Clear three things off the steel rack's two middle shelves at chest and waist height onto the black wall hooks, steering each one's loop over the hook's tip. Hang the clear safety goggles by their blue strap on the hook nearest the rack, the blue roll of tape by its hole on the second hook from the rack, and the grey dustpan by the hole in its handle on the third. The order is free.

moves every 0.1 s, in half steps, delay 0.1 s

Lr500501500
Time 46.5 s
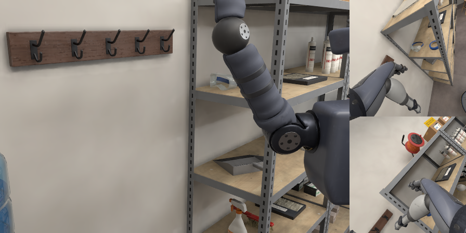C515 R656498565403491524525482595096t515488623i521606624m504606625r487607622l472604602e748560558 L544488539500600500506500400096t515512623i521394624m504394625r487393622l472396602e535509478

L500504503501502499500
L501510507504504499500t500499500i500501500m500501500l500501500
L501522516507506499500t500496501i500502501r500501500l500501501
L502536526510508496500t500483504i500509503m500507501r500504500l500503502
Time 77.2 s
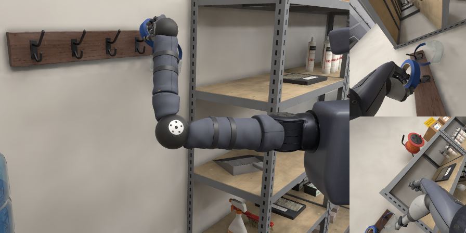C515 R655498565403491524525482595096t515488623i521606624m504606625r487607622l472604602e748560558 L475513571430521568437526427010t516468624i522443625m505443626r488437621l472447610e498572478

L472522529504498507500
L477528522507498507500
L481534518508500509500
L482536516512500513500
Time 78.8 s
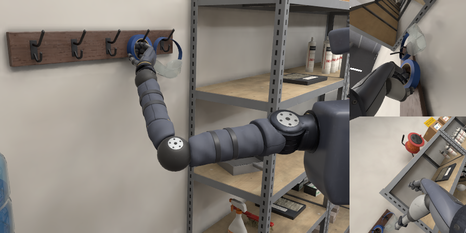C515 R655498565403491524525482595096t515488623i521606624m504606625r487607622l472604602e748560558 L461530584430471566428524434010t516468624i522443625m505443625r488437621l472447610e500586471

hold
Lt501480493i499511496m500508496r500502500
Lt500493498i500504499m500503499r500501500
Lt500501500i500499500m500499500r500499500l500499500
Lt500502500i500498500m500498500r500497500l500497500
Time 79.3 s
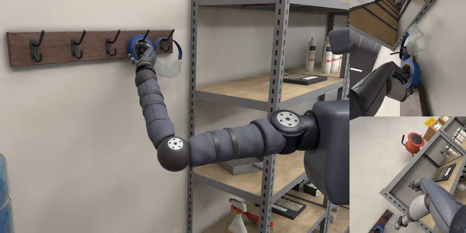C515 R655498565403491524525482595096t515488623i521606624m504606625r487607622l472604602e748560558 L461530584430471566428524434013t516470624i522442626m505442626r488437621l472447610e500586471

Lt500502500i500497500m500496500r500496500l500496500
Lt500503500i500496500m500496500r500495500l500495500
Lt499505500i500493500m500493500r500494500l499488500
Lt499503500r500497500l499488500
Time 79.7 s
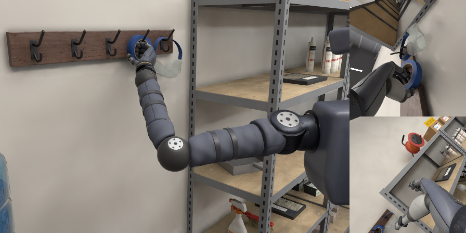C515 R655498565403491524525482595096t515488623i521606624m504606625r487607622l472604602e748560558 L461530584430471566428524434021t516473624i522437626m504438625r488431621l472440610e500586471

Lt499500500i499496500m500495500r500501500l500492500
Lm499495500r499503500l501496500
L503500500
L509500497m499495501
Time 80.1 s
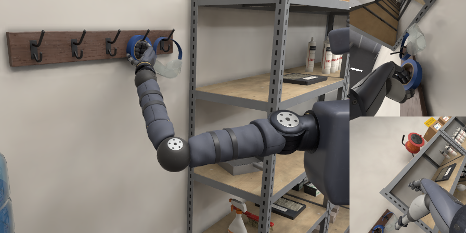C515 R655498565403491524525482595096t515488623i521606624m504606625r487607622l472604602e748560558 L461530584430471566428524435025t515474624i521434626m504435625r487432621l472431610e500586471

L516500491
L525504480m500496501
L535506470
L545506458m500501500
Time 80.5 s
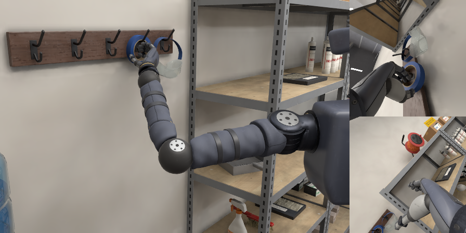C515 R655498565403491524525482595096t515488623i521606624m504606625r487607622l472604602e748560558 L466531580430471566428524434027t515474624i521434626m504431626r487432621l472431610e502586465

L550506454m500502500
L543504461
L528502474
L515502489m500501500
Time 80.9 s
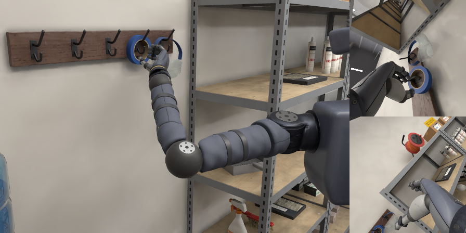C515 R656498564403491524525482595096t515488623i521606624m504606625r487607622l472604602e748560558 L474532572430471566428524434026t515474624i521434626m504432626r487432621l472431610e507583454

hold
hold
hold
L503504500499500499500i500499500
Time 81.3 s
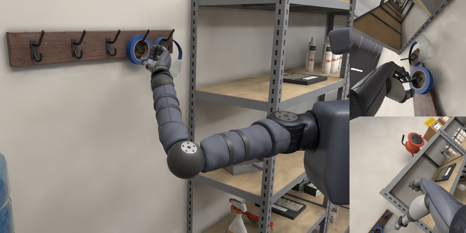C515 R655498565403491524525482595096t515488623i521606624m504606625r487607622l472604602e748560558 L475532572430471566428524434025t515474624i521434626m504433626r487432621l472431610e507583454

L510512502494500497500t500501500i500498500m500498500r500498500l500498500
L517524506490500495500
L524534511486498494500t500503500i500497500m500497500r500497500l500497500
L533548515479498489500t500502500i500498500
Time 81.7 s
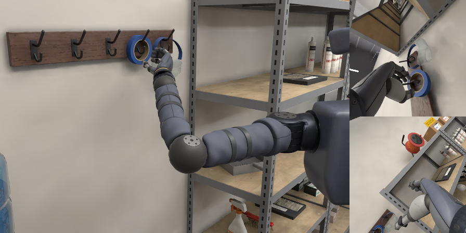C515 R655498565403491524525482595096t515488623i521606624m504606625r487607622l472604602e748560558 L478537573429478567429522433029t515475624i521431626m504431626r487430621l472429610e509574449

L542558519475498488500t500502500i500498500m500498500l500498500e532380481
L547568522471498486500
L549576526467498485500t500501500
L551580529465498483500
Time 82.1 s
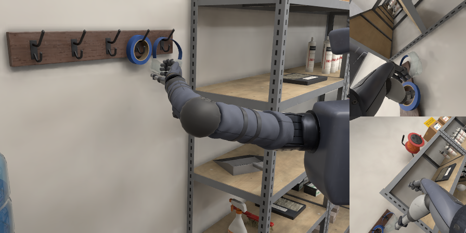C515 R656498564403491524525482595096t515488623i521606624m504606625r487607622l472604602e748560558 L487552577427499568433514428032t515477624i521429626m504429626r487429621l472427610e517547448

L551580529467500482500
L551580529470502482500e519422556
L550580530472502482500
L547580533474506481500
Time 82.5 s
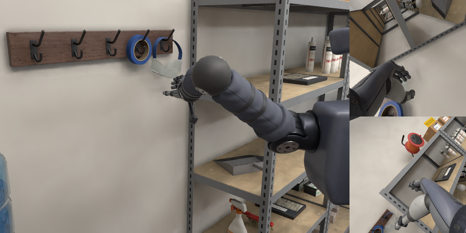C515 R656498565403491524525482595096t515488623i521606624m504606625r487607622l472604602e748560558 L498570583428524566434506425033t515477624i521429626m504429626r487429621l472427610e522528460

L547580536477512478500e486478565
L547580539481516477500e468506560
L544580541485518475500e454532553
L544580544488520473500e439564546
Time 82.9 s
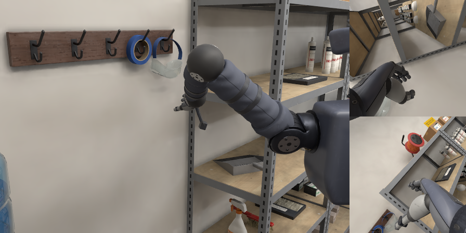C515 R656498565403491524525482595096t515488623i521606624m504606625r487607622l472604602e748560558 L509587592441545567427507432033t515477624i521429626m504429626r487429621l472427610e516527474

L542580545491522473500e431592540
L544580547493524471500e429614538
L544582547493524471500
L544580547491524473500
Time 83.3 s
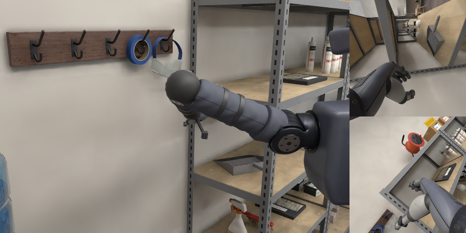C515 R655498565403491524525482595096t515488623i521606624m504606625r487607622l472604602e748560558 L519605602464559572420519443033t515477624i521429626m504429626r487429621l472427610e502549483

L544580547491524473500
L546580550491522473500
L550578551490520477500
L550576551486518483500
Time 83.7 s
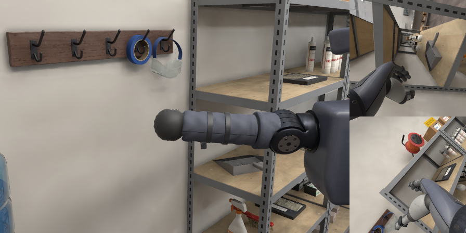C515 R655498565403491524525482595096t515488623i521606624m504606625r487607622l472604602e748560558 L529623612488569571416531455033t515477624i521429626m504429626r487429621l472427610e496579493

L552572553486516488500
L559566557485514495500
L563564559482510501500e532570588
L567560561481508506500e536550592
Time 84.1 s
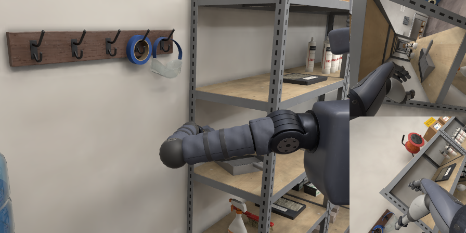C515 R655498565403491524525482595096t515488623i521606624m504606625r487607622l472604602e748560558 L541638624498578563413530460033t515477624i521429626m504429626r487429621l472427610e502602510

L568558562480508511500
L568558562478508512500
L566558562480506513500
L562554557481506512500
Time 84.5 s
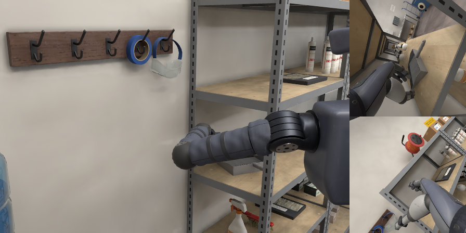C515 R655498565403491524525482595096t515488623i521606624m504606625r487607622l472604602e748560558 L556651637494586550409516462033t515477624i521429626m504429626r487429621l472427610e513610530

L556548552483506511500
L547538541486504508500
L537530531490504507500
L523520519493502504500
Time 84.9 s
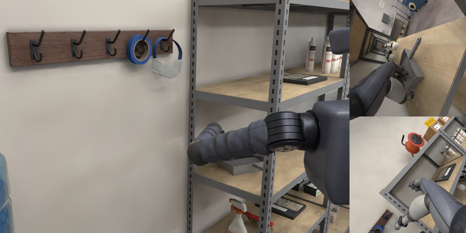C515 R656498565403491524525482595096t515488623i521606624m504606625r487607622l472604602e748560558 L566660646490591541407506464033t515477624i521429626m504429626r487429621l472427610e525613545

L514512512497502503500
L505506506
hold
L500500500500500500500
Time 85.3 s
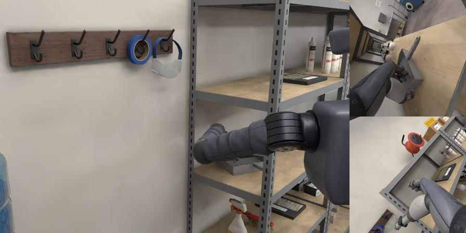C515 R655498565403491524525482595096t515488623i521606624m504606625r487607622l472604602e748560558 L568662648490591539407505465033t515477624i521429626m504429626r487429621l472427610e528613547

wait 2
L504500504
L507504510
L512508519500498500500
L515512525
